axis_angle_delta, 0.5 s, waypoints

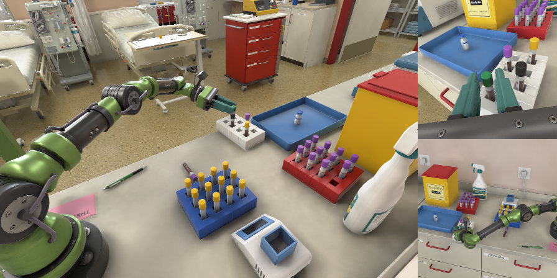R 588 245 81, 61 -73 -30, -77 -64 0, 25. Camera 184 -331 477, 37 70 -61, 86 -50 -5

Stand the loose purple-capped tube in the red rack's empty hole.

position: -3.8 0.0 4.8; rotation: 0.89 0.31 -0.33 6.7
